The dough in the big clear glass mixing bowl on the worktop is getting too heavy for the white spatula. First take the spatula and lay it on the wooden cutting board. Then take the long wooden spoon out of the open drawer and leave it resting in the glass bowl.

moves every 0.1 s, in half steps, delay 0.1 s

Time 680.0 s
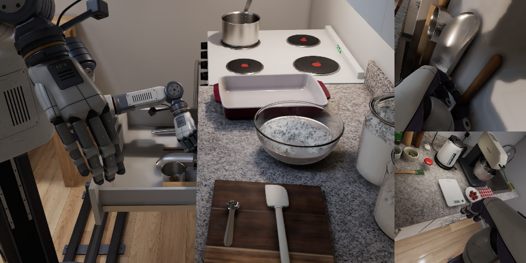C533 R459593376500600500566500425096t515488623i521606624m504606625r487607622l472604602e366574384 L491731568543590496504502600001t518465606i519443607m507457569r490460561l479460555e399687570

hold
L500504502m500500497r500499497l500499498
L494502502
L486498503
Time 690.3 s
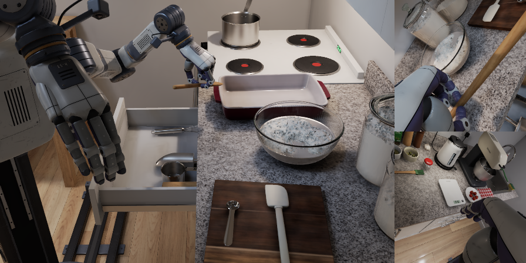C533 R459593376500600500566500425096t515488623i521606624m504606625r487607622l472604602e366574384 L501654543503600506414500551001t517465606i519444608m507455562r490457556l478458551e428657594

L603494436502478498500
L601494436502478498500t501494498i501507496
L600494438502476498500
L598496438502476498500
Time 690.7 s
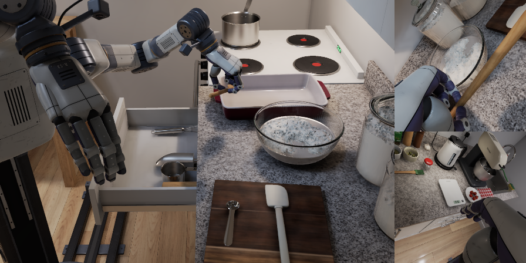C533 R460593376500600500566500425096t515488623i521606624m504606625r487607622l472604602e366574384 L521653530503600508407500537001t517465606i518444608m507455562r490457556l478458551e449649591

L600496438502478498500
L601496436502478498500
L600496438502478498500
L600496438502476498500
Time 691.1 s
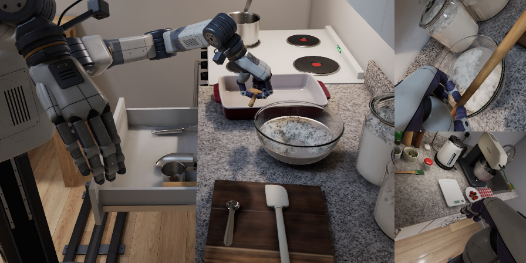C533 R460593376500600500566500425096t515488623i521606624m504606625r487607622l472604602e366574384 L540652518502599510403500523001t517465606i518444608m507455562r490457556l478458551e467634583

L600496440500476498500
L598508440500478500500
L592526444502480500500
L576554455502482500500
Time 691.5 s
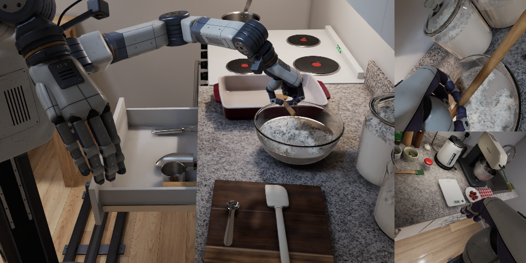C533 R459593376500600500566500425096t515488623i521606624m504606625r487607622l472604602e366574384 L559652507501599511400500509001t517465606i518444608m507455562r490457556l478458551e481617571

L555578466500486498500e530454437
L531588483e518468459
L514580497
L504566504
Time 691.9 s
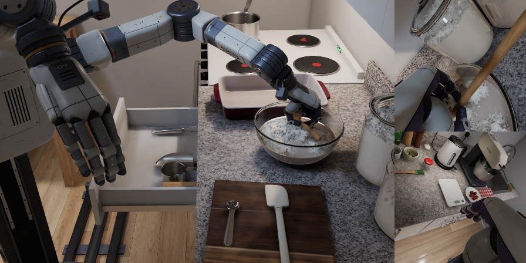C533 R460593376500600500566500425096t515488623i521606624m504606625r487607622l472604602e366574384 L569665500500599512400500501001t517465606i518444608m507455562r490457556l478458551e488606558

L500548504
L500526502t501497499i501505497
L500512500t501498500i501504498m500501501r500500501e502494494
Lm500501503r500501502l501500501
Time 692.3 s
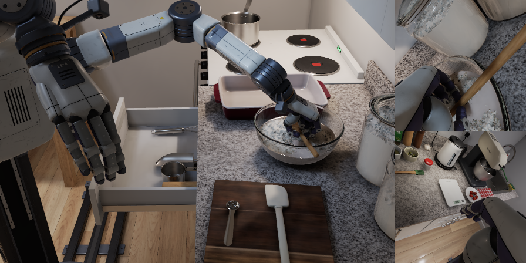C533 R459593376500600500566500425096t515488623i521606624m504606625r487607622l472604602e366574384 L569673501501599511400501501001t517465606i519444608m507455562r490457556l478458551e489607556

Lt500498499l501501502
Lt500497499m500500502r500501502
Lt500496498r500500501
Lt500498499i500502499
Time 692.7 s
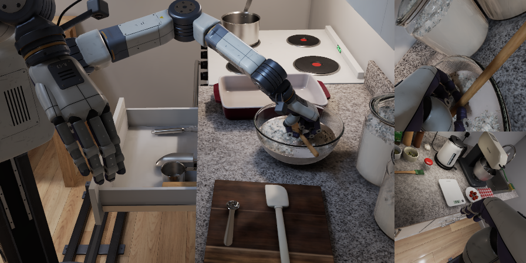C533 R459593376500600500566500425096t515488623i521606624m504606625r487607622l472604602e366574384 L569673501501599511400500501001t517466607i519444608m507456565r490458559l479459553e489606556

Lt500500501i500500501m500500499r500500499l500499499
Lt500502500i500498500
Lt500505501i500496500
Lt500509500i499489499m500501502r500500502l500501501
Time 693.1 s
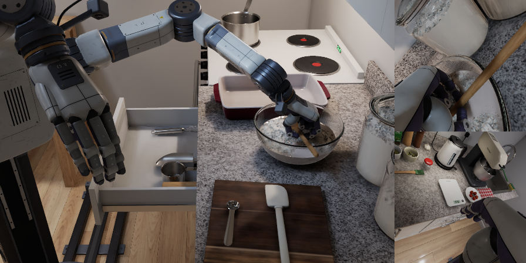C533 R459593376500600500566500425096t515488623i521606624m504606625r487607622l472604602e366574384 L569674501500599511400500501004t517467607i519442608m507455565r490458558l478459552e489606556

Lt500507501m500501505r500500503l500502503
Lt500503499i499494500m499500506r500500504l500501502
Lm499500506r500500503l500500502
L500488500t499506500i499493500m500500504l500500502
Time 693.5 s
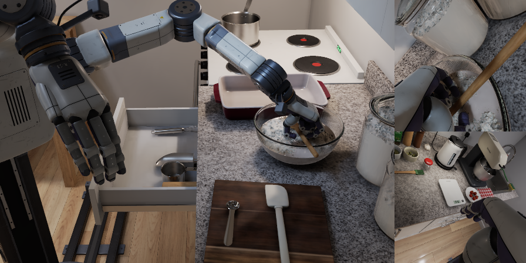C533 R459593376500600500566500425096t515488623i521606624m504606625r487607622l472604602e366574384 L569674501500599511400500501015t517475607i518432608m506456570r490458561l478460555e489606556

L500466500m500500503r500500502
L496440500t499505500i499495500l500500502
L490420500t500502499r500500502
L478410501t498508504i498492505l501500502
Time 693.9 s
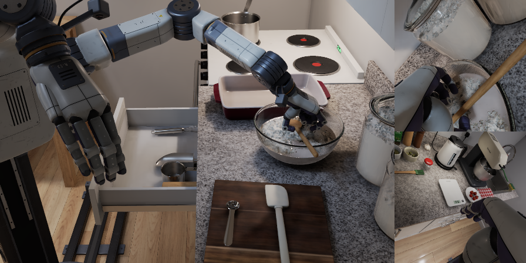C533 R460593376500600500566500425096t515488623i521606624m504606625r487607622l472604602e366574384 L568666501501599511400500501024t516480607i517426608m506456574r490458564l478460557e488605557

L464408501r500501501
L452410500t499506504r500501501
L446416500i500499501l500501501
L448426502r500501501
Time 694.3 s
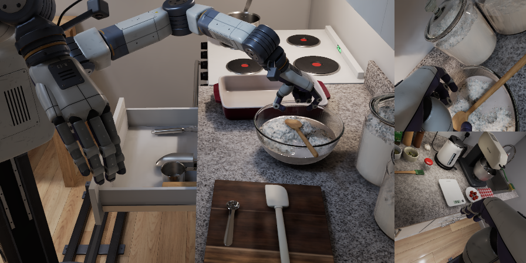C533 R459593376500600500566500425096t515488623i521606624m504606625r487607622l472604602e366574384 L561649501501599511400501501036t515488612i515418612m506456574r490459565l479460559e486604561

L456444502
L472464501
L488484500
hold
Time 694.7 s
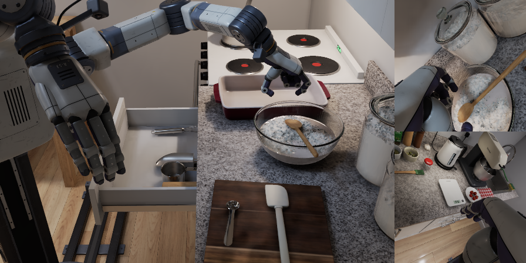C533 R459593376500600500566500425096t515488623i521606624m504606625r487607622l472604602e366574384 L554639501501599511400501501036t515488612i515418613m506456574r490460566l478461560e484605565

hold
hold
hold
hold
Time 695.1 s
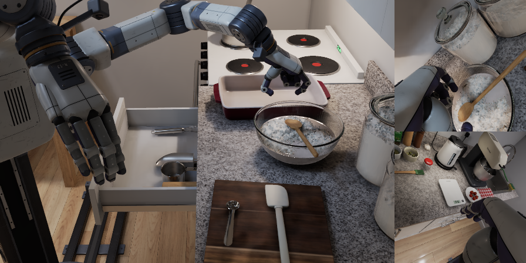C533 R459593376500600500566500425096t515488623i521606624m504606625r487607622l472604602e366574384 L554639501500599511400500501036t515488612i515418613m506456574r490460566l478461560e484604565

hold
hold
hold
hold
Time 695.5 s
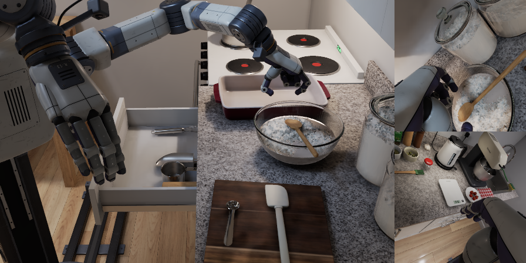C533 R459593376500600500566500425096t515488623i521606624m504606625r487607622l472604602e366574384 L554639501500599511400500501036t515488612i515418613m506456574r490460566l478461560e484604565

hold
hold
hold
hold
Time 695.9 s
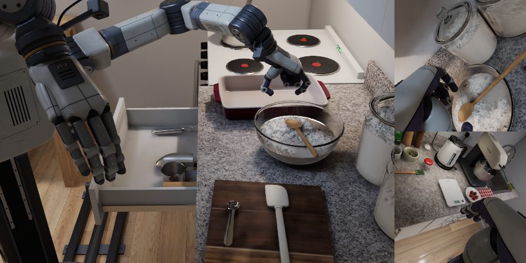C533 R459593376500600500566500425096t515488623i521606624m504606625r487607622l472604602e366574384 L554639501500599511400500501036t515488612i515418613m506456574r490460566l478461560e484604565

hold
hold
hold
hold
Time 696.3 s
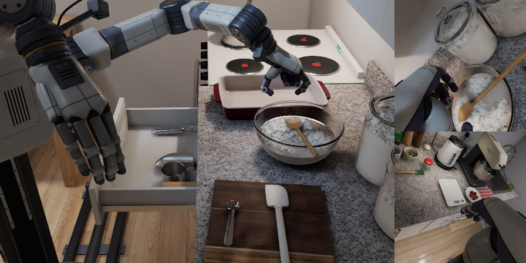C533 R459593376500600500566500425096t515488623i521606624m504606625r487607622l472604602e366574384 L554639501500599511400500501036t515488612i515418613m506456574r490460566l478461560e484604565

hold
hold
hold
hold
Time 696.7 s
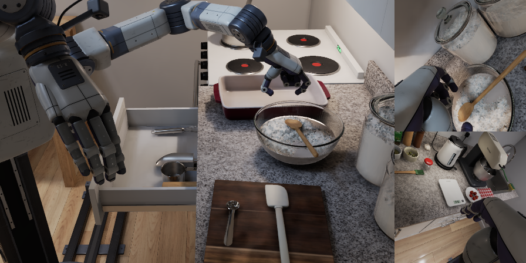C533 R459593376500600500566500425096t515488623i521606624m504606625r487607622l472604602e366574384 L554639501500599511400500501036t515488612i515418613m506456574r490460566l478461560e484604565

done
